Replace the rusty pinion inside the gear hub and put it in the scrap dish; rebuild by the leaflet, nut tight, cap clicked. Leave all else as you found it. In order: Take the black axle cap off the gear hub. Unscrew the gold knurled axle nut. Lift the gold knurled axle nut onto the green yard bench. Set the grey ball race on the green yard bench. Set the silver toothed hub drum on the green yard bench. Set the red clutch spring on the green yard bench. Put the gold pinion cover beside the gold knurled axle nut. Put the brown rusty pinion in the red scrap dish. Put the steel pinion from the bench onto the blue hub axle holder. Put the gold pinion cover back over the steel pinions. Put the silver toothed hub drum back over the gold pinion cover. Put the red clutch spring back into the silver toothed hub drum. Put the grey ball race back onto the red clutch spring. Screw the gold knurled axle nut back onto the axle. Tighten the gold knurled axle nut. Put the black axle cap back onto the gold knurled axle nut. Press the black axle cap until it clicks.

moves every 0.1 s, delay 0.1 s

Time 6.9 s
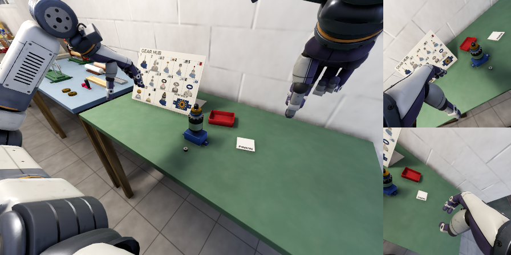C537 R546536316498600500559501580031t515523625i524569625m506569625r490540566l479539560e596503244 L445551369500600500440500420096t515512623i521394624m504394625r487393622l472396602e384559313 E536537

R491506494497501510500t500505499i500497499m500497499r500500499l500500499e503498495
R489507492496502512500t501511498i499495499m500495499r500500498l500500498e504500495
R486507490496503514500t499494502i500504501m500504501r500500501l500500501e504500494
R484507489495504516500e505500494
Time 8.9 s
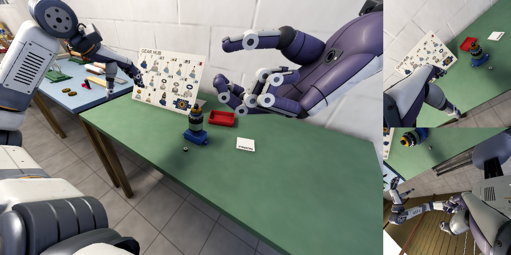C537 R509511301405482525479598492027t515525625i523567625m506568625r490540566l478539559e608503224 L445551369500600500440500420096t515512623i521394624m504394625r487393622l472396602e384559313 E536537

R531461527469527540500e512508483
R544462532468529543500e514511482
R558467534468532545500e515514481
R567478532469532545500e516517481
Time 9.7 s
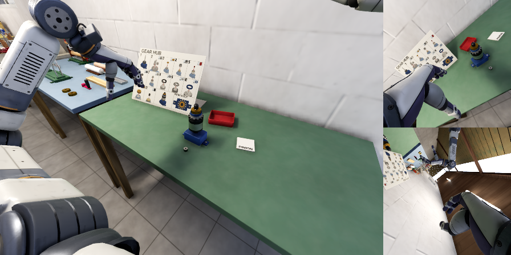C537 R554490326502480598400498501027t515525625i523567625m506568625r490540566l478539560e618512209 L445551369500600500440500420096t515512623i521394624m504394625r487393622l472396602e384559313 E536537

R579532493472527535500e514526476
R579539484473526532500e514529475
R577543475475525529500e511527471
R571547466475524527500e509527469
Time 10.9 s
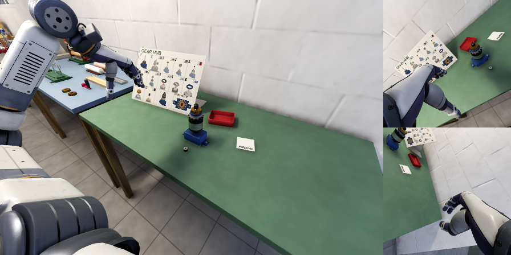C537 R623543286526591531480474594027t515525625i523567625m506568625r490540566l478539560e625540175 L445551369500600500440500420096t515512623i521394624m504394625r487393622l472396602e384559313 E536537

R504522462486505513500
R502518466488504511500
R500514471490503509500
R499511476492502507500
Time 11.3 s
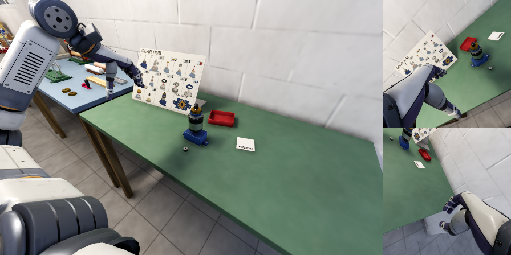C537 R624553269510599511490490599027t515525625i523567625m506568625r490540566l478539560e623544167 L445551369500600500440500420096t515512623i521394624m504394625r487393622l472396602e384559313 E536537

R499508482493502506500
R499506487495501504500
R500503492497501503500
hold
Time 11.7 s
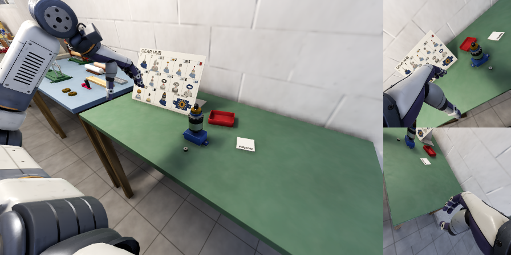C537 R623557260501600501494499600027t515525625i523567625m506568625r490540566l478539560e622546164 L445551369500600500440500420096t515512623i521394624m504394625r487393622l472396602e384559313 E536537

hold
hold
B500502501
B500507503
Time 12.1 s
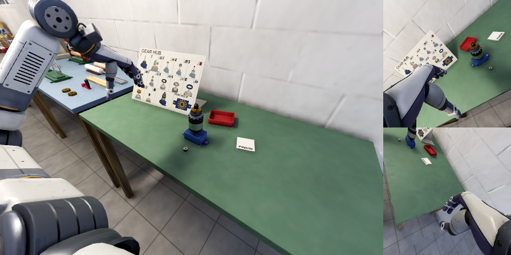C537 R623557259500600500494500600027t515525625i523567625m506568625r490540566l478539560e622547163 L445551369500600500440500420096t515512623i521394624m504394625r487393622l472396602e384559313 E536537

B500515506
B500524509
B500532512
B500539516
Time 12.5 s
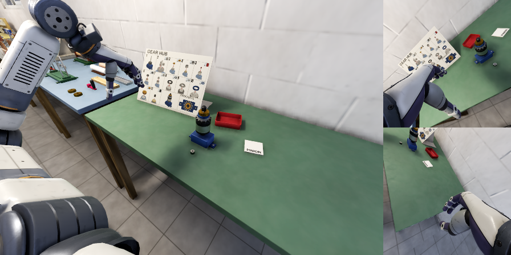C537 R623557259499600500494500600027t515525625i523567625m506568625r490540566l478539560e623547162 L445551369500600500441500420096t515512623i521394624m504394625r487393622l472396602e385559313 E536537

B500546519
B502551521
B503556523
B503562525
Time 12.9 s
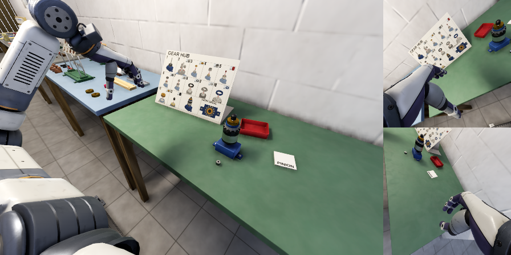C537 R623557259500600500494500600027t515525625i523567625m506568625r490540566l478539560e624547160 L445551369500600500441500420096t515512623i521394624m504394625r487393622l472396602e387559312 E536537

B505565526
B507567527
B508568528
B510568528
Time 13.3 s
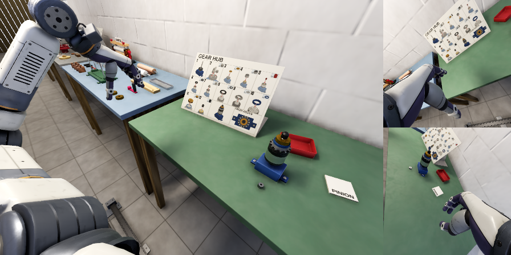C537 R623557259500600500494500600027t515525625i523567625m506568625r490540566l478539560e624547159 L445551369500600500441500420096t515512623i521394624m504394625r487393622l472396602e388559312 E536537

B511566528
B512564527
B513561526
B513557524
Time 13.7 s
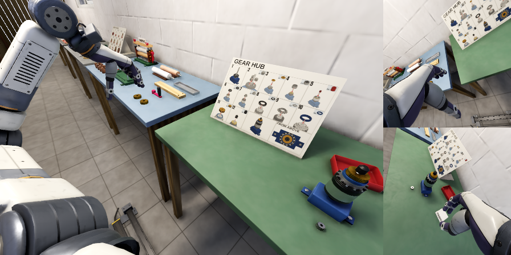C537 R623557259500600500494500600027t515525625i523567625m506568625r490540566l478539560e624547159 L445551369500600500440500420096t515512623i521394624m504394625r487393622l472396602e387559311 E536537

B513553523
B512547521
B512540518
B511534515
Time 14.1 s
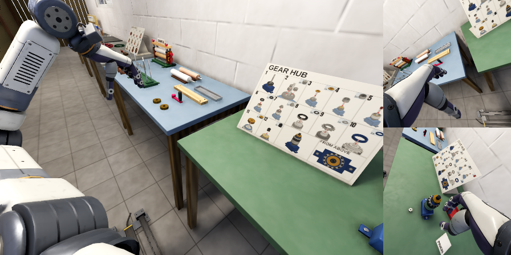C537 R623557259500600500494500600027t515525625i523567625m506568625r490540566l478539560e623547160 L445552369500600500440500420096t515512623i521394624m504394625r487393622l472396602e386559312 E536537

B509527512
B507520509
B504513506
hold
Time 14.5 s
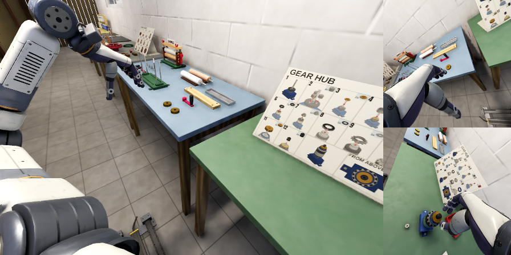C537 R623557259500600500494500600027t515525625i523567625m506568625r490540566l478539560e623547162 L445552369500600500440500420096t515512623i521394624m504394625r487393622l472396602e385559312 E536537

hold
hold
hold
hold
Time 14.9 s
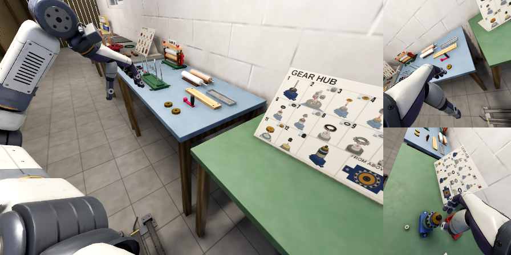C537 R623557259500600500494500600027t515525625i523567625m506568625r490540566l478539560e622547164 L445551369500600500440500420096t515512623i521394624m504394625r487393622l472396602e383559313 E536537

hold
hold
hold
E499500
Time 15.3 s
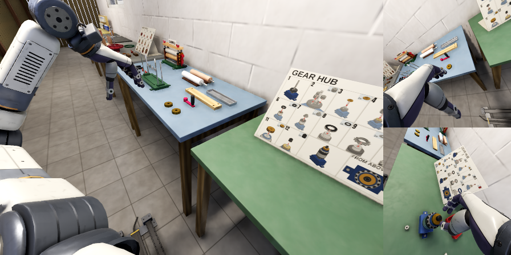C537 R623557259500600500494500600027t515525625i523567625m506568625r490540566l478539560e622547163 L445551369500600500440500420096t515512623i521394624m504394625r487393622l472396602e384559313 E536537

E487501
E462502
E430503
E399504
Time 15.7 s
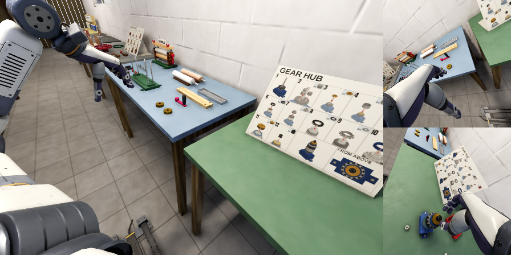C537 R620557271500600500485500599027t515525625i523567625m506568625r490540566l478539560e627547175 L433551364500600500448500415096t515512623i521394624m504394625r487393622l472396602e377559303 E531538

E374506
E358507
E352507
E357506
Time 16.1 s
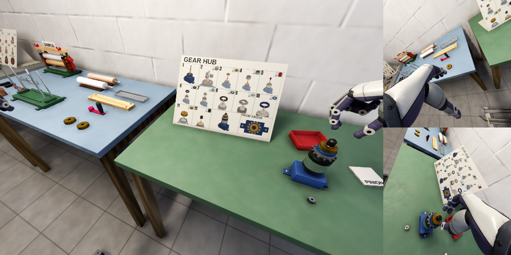C539 R581556328500600500436500577027t515525625i523567625m506568625r490540566l478539560e637546250 L373551311500600500500500400096t515512623i521394624m504394625r487393622l472396602e356559230 E500539

E373506
E399505
E432503
hold
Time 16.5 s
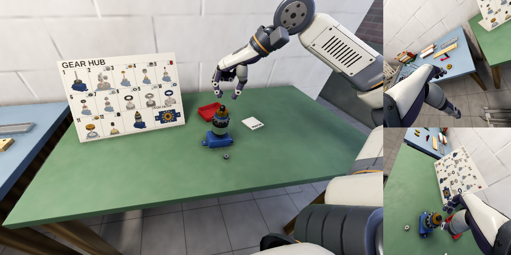C540 R519556358500600500406500534027t515525625i523567625m506568625r490540566l478539560e607545319 L349550237500600500551500414096t515512623i521394624m504394625r487393622l472396602e376558158 E469541

hold
hold
hold
hold
hold
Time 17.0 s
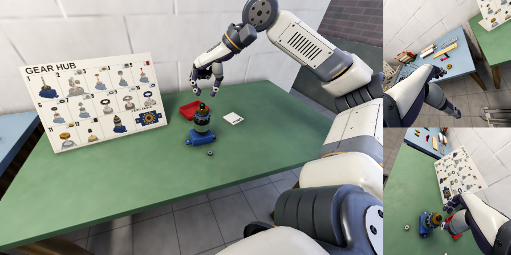C540 R508556359500600500403500525027t515525625i523567625m506568625r490540566l478539560e599545328 L348550224500600500558500418096t515512623i521394624m504394625r487393622l472396602e382558148 E464541

hold
R497503501
R495506502
R494509503
R494508503
R496505502
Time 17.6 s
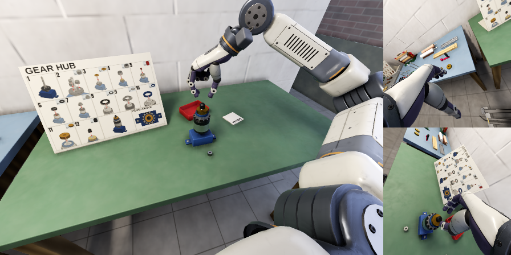C540 R507558360500600500403500525027t515525625i523567625m506568625r490540566l478539560e598545328 L348550224500600500558500418096t515512623i521394624m504394625r487393622l472396602e382558148 E464541

hold
hold
R500500500
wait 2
R502505501
R504511501
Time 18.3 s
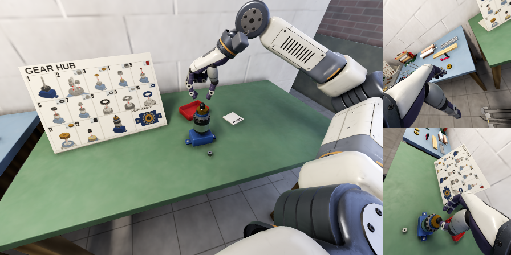C540 R505559360500600500403500525027t515525625i523567625m506568625r490540566l478539560e598546329 L348550224500600500558500418096t515512623i521394624m504394625r487393622l472396602e382558148 E464541

R504516501
R502518500
R501516500
R500513500
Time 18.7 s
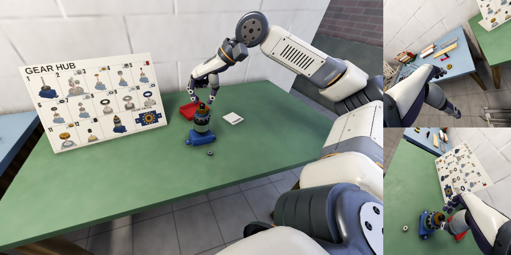C540 R507565361500600500403500525027t515525625i523567625m506568625r490540566l478539560e600548327 L348550224500600500558500418096t515512623i521394624m504394625r487393622l472396602e382558148 E464541

R500508500
hold
hold
hold
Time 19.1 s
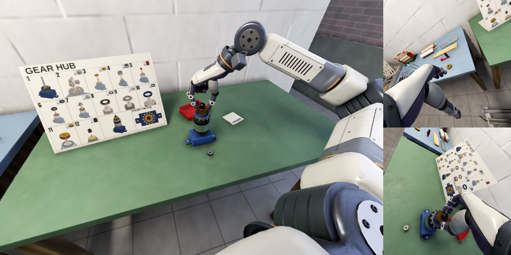C540 R507568361500600500403500525027t515525625i523567625m506568625r490540566l478539560e601549326 L348550224500600500558500418096t515512623i521394624m504394625r487393622l472396602e382558148 E464541

hold
Rt500507500i500495500m500496500
hold
Rt500506500i500494500m500496500
Rt500506500i500494500m500496500
Rt500506500i500494500m500496501
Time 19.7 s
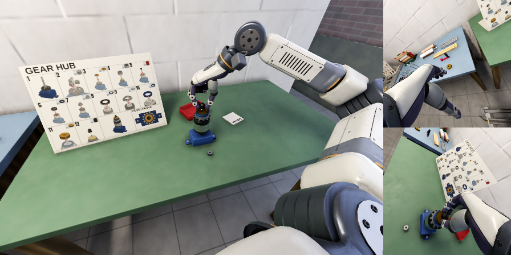C540 R507568361500600500403500525016t515532625i523562626m506564625r490540566l478539560e601549326 L348550224500600500558500418096t515512623i521394624m504394625r487393622l472396602e382558148 E464541

Rt500500499m500495500
Ri500500499m500495500
Rt501503499i500498499m500499499
Rt502515496i499493498m500496498r500500499l501500499
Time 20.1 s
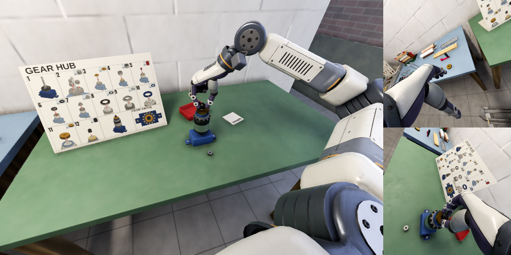C540 R507568361500600500403500525013t515531625i524560626m506559626r490540566l478539560e601549326 L348550224500600500558500418096t515512623i521394624m504394625r487393622l472396602e382558148 E464541

Rt502523493i498489497m500493496r500500497l501500497
Rt502520494
Rt502522493i498488496m500491496r500500497l501500497
Rr500500497l501501498
Rr500500497l501500498
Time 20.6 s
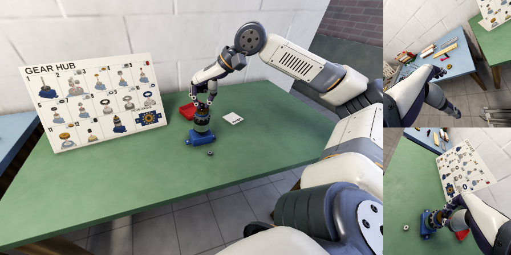C540 R507568360500600500403500525009t515535625i524558626m506559625r490540563l479539556e601549326 L348550224500600500558500418096t515512623i521394624m504394625r487393622l472396602e382558148 E464541

Rt502521492r500500497l500500498
hold
Rm499491496r500501497l500500498
hold
hold
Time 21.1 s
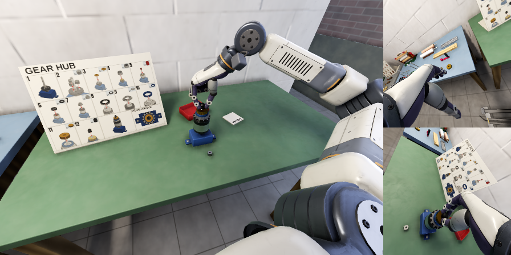C540 R507568361500600500403500526009t515535625i525558626m507559625r491540559l479540553e601549326 L348550224500600500558500418096t515512623i521394624m504394625r487393622l472396602e382558148 E464541

R499499500t503521492r499501499l500501499
R499498500
R499496500t503523491r499501499
R499495500t503526490i496487495m499490495r500501499l500501499
R499493500t504528488i496485494m499489494
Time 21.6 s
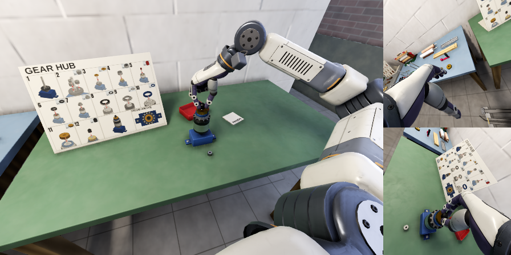C540 R507568360500600500403500525009t515535625i525558626m506559625r490541557l479541552e601549326 L348550224500600500558500418096t515512623i521394624m504394625r487393622l472396602e382558148 E464541

R499492500t504529487m499488494r500501499l500501499
R499491500i497484493r500501499
Rt503525490i497486494m500491496
Rt502522492i497487495m500492497
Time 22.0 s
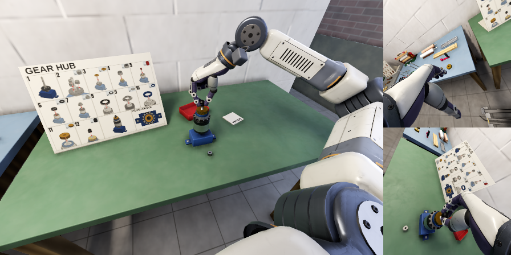C540 R507566361499600500403500526007t515536624i525558626m505558625r490543556l478542551e600548327 L348550224500600500558500418096t515512623i521394624m504394625r487393622l472396602e382558148 E464541

Rt502519493i496488496
hold
Ri497488495
Rt502516495i498490496m501494497
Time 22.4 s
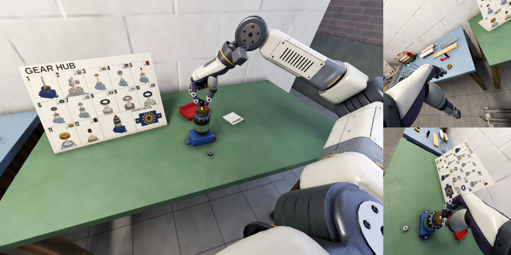C540 R507566361500600500403500525008t515536624i524559626m505559625r490543556l478542551e600548327 L348550224500600500558500418096t515512623i521394624m504394625r487393622l472396602e382558148 E464541

Rt502513496i499491497m501495498
R501496500t502511497i498492498m501496499
R501487500t501510497i498493498m500497499
R511490500t501509498i498494498m500497499
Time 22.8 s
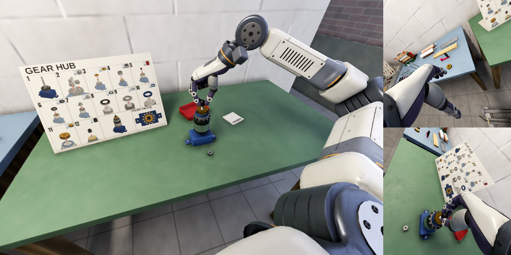C540 R507565361500600500403500525009t515535625i524559626m506559626r490543556l478542551e600548327 L348550224500600500558500418096t515512623i521394624m504394625r487393622l472396602e382558148 E464541

R528505501t501508498r500500501l500500501
R543520501t501508498m500498499r500500502
R549527501t501508498i499495498l501499502
R550530501t501507498r500499502l501499502
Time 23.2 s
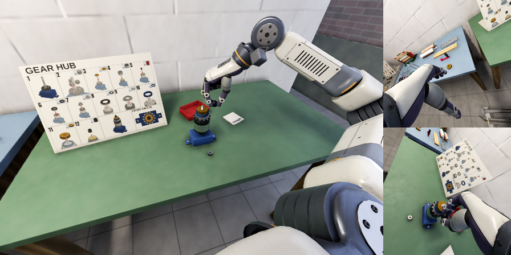C540 R519568361500600500403500526010t515534625i524558626m506559626r490543557l478542552e606551321 L348550224500600500558500418096t515512623i521394624m504394625r487393622l472396602e382558148 E464541

R549530501e523521462
R548530501r500499501
R548530501r500500501l500500501
R548532501
